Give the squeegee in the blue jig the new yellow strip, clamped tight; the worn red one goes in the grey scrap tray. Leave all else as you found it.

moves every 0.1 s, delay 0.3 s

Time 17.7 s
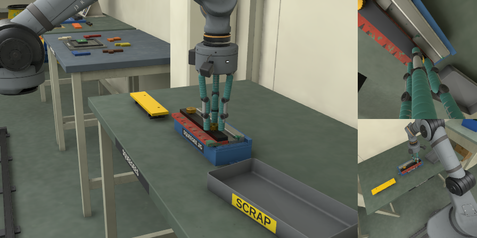C520 R520595500500600500592500540025e472497478

R499500500500467500500e500503497
hold
hold
R499500500500500500500
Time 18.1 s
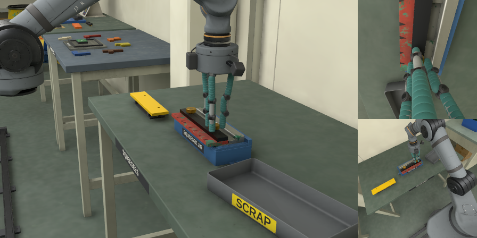C520 R520595500500600500528500596025e472498477

R499500500500501500510
R499500500500508500508
R499500500500518500500
R501499500500534500500
R501500500500548500500
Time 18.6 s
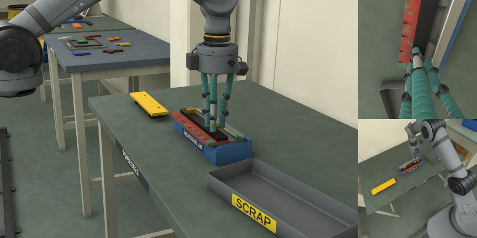C520 R520595500500600500524500597026e472498477

R500500500500555500500
R500500500500556500500
R500500500500556500500
R500500500500556500500
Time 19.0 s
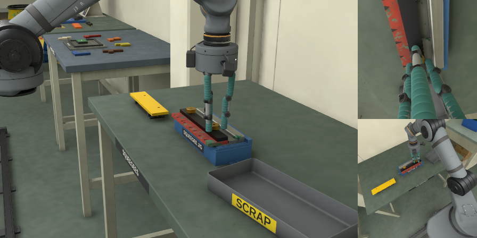C520 R520595501500600500565500576033e472498477

R500500500500556500500
R500500500500556500500
R500500500500557500500
R500500500500557500500
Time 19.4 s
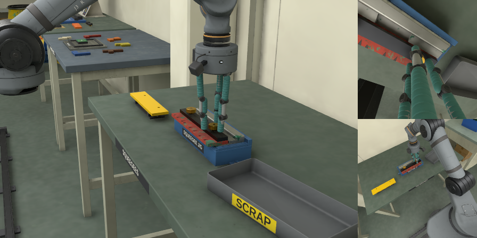C520 R520595500500600500600500503033e472497478

R500500500500556500500
R500500500500556500500
R500500500500556500500e500500501
R500500500500556500500
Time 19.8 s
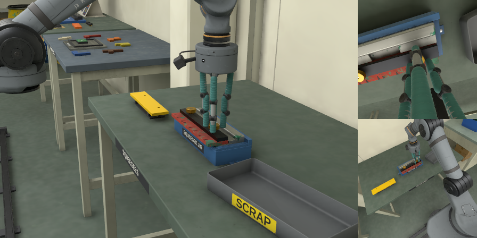C520 R520595500500600500569500427033e472496480

R500500499500556500500
R500500500500556500500
R500499501500556500500
R500499501500556500500
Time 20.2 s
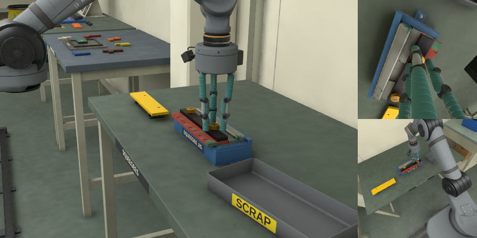C520 R520595500500600500493500400033e471496480

R500500500500557500500
R500501499499557500500
R500500500499556500500
R500500500500556500500
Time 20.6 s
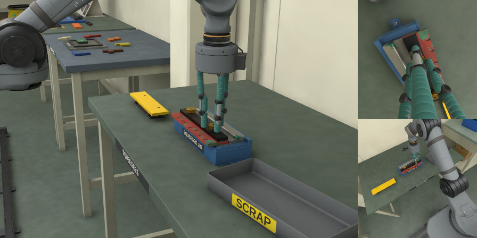C520 R520595501500600501421500439033e471495482

R500500500500556500500
R500500500500556500500
R500500500499556500500
R500500500499553500500
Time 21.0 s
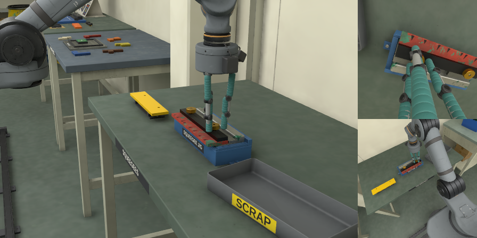C520 R520595501500600500402500518033e471495484

R500500500500533500500
R500500500500512499500
hold
hold
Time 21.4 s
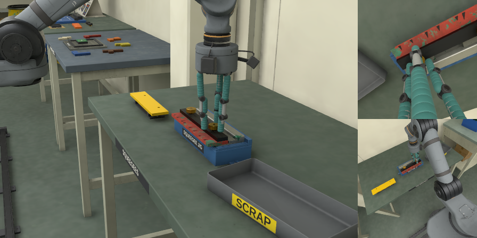C520 R520595500500600500446500584033e470495486

R500500500500492500483
R500500500500481500500
R501500500500465500500e504500494
R500500500500452500500
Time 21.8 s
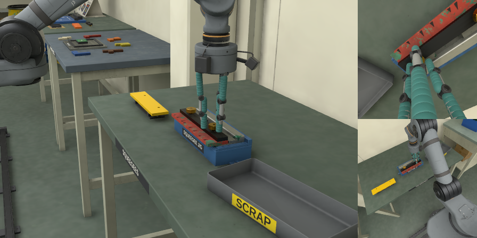C520 R520595501500600500455500589033e469495486

R500500499500445500500
R501500500500444500500
R501500500500444500500
R501500500500444500500
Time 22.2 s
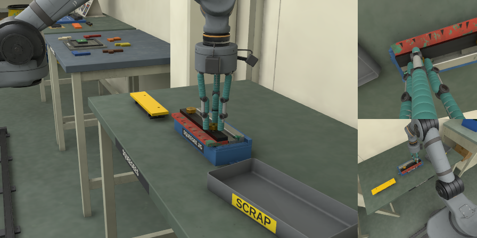C520 R520595501500600500425500566026e470495484

R501500500499443500500
R501500500499443500500
R501500500500444500500
R501500500500444500500
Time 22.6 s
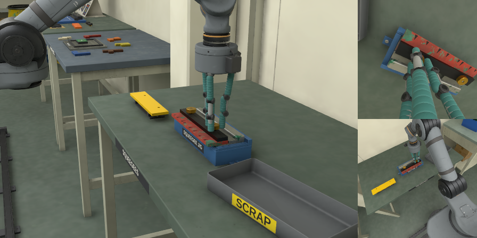C520 R520595501500600500402500480025e471495483

R501500500500444500500
R501500500500444500500
R501500500500443500500
R501500500500443500500
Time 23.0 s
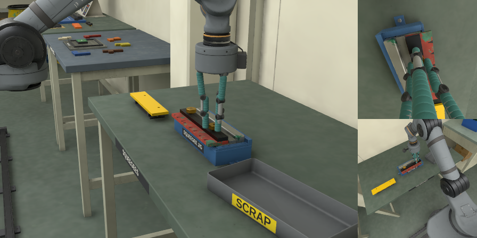C520 R520595500500600500441500419025e471495481

R501500501500444500500
R500500501500444500500
R500500501500444500500
R500500501500444500500
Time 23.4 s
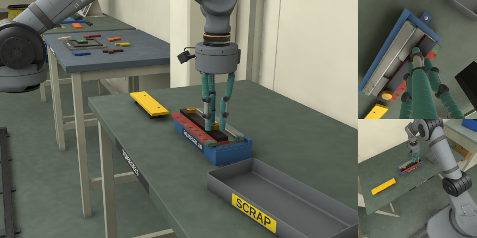C520 R520595500500600500531500405025e472496480

R500500501500444500500
R500500501500443500500
R500500500500443500500
R500500500500444500500
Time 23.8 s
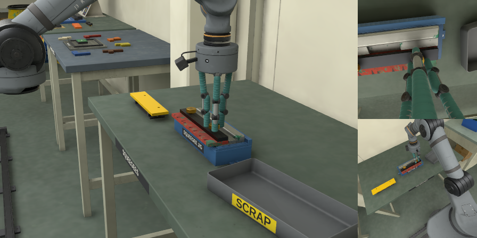C520 R520595500500600500591500458025e472497479

R500500500500444500500
R500500500500443500500
R500500500500444500500
R500500500500447500500
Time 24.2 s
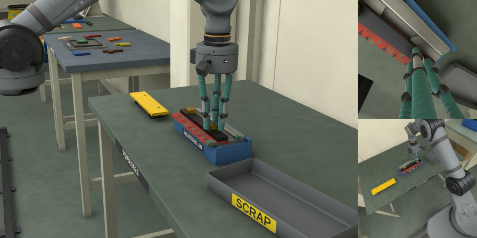C520 R520595500500600500592500540025e472497478

R500500500500467500500
R500500500500488500500
hold
hold
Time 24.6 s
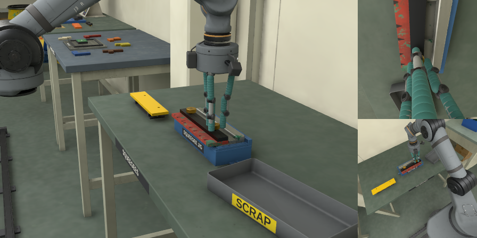C520 R521595500500600500534500594025e472498477

R500500500500508500510
R500500500500518500508
R500500500500534500500
R500500499500548500500
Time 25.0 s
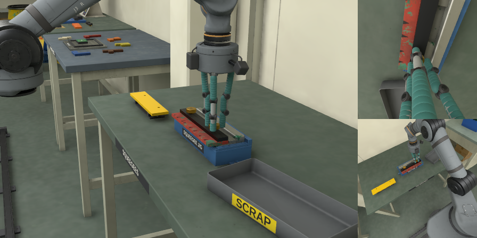C520 R521595501500600500524500597025e472498477

R500500500500555500500
R500500500500556500500e499499500
R500500500500556500500
R500500500500556500500
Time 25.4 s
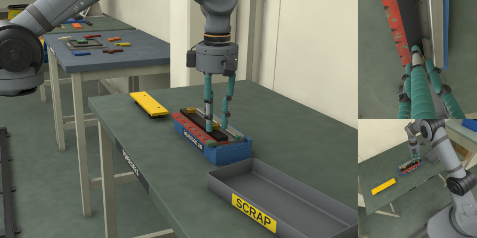C520 R521595500500600500565500576033e472498477

R500500500500557500500
R499500501500556500500
R500500500500556500500
R500500500500556500500
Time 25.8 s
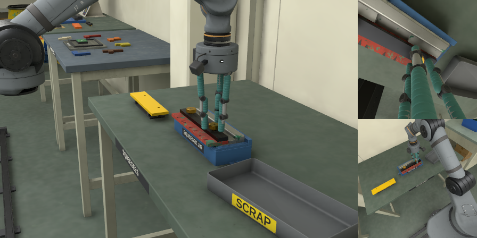C520 R521595500500600500600500503033e472497478

R500500500500556500500
R499500500500556500500
R500500500500557500500
R500500500500556500500
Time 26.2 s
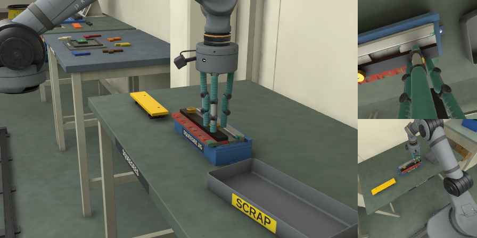C520 R520595500500600500569500428033e472496479

R500500500500556500500e499499500
R500500500500556499500
R500500500500556499500
R500500501500556500500
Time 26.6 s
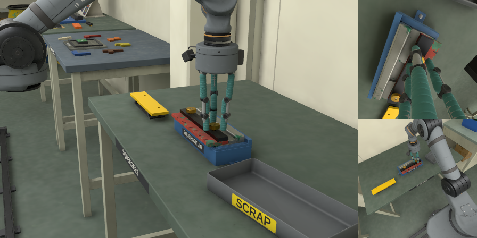C520 R520595500499600500492500400033e472496481

R500500500500557500500
R500500499500557500500
R500500500500556500500
R500500500500556500500
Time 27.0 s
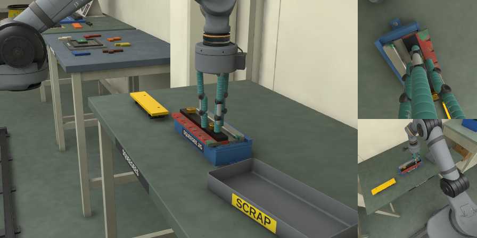C520 R520595501500600500421500439033e471495482

R500500500500556500500
R500500500500556500500
R500500500500556500500
R500500500499552500500
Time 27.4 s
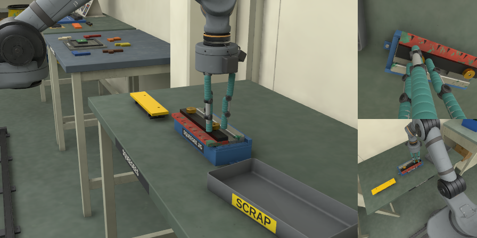C520 R520595500500600501402500518033e471495484

R500500500499533500500
R500500500500512500500
hold
R500500500
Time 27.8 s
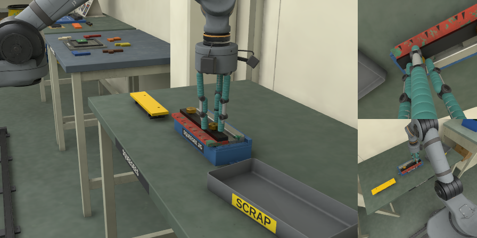C520 R520595500500600500445500584033e470495486

R500500501500498500483
R500500501500492500500
R500500500500483500500
R500500499500467500500
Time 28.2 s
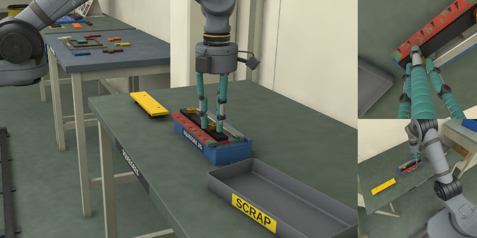C520 R520595500500600500455500589033e470495486

R500500499500452500500
R500500499500445500500
R500500499500444500500
R500500500500444500500
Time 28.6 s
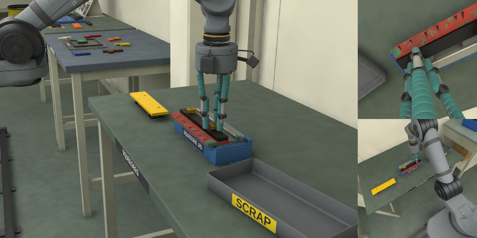C520 R520595501500600500432500574026e470495485

R500500500500443500500
R500500500500443500500
R500500500500444500500
R501500500500444500500
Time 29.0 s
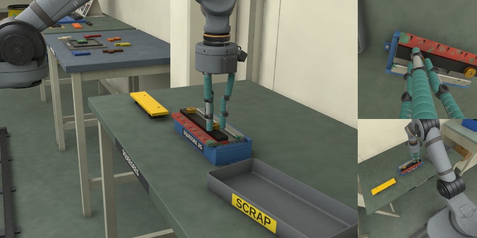C520 R520595501500600500401500511025e471495484

R501500500500444500500
R501500500500444500500
R500500500500443500500
R500500500500443499500
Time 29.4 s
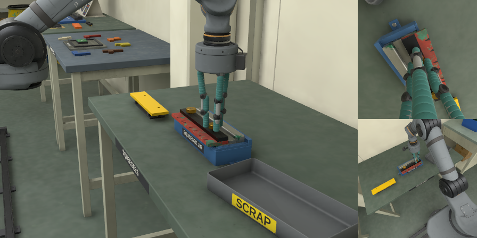C520 R520595500500600500433500426025e471495482

R500500500500444500500
R500500500500444500500
R500500501500444500500
R500500501500444500500e500503494
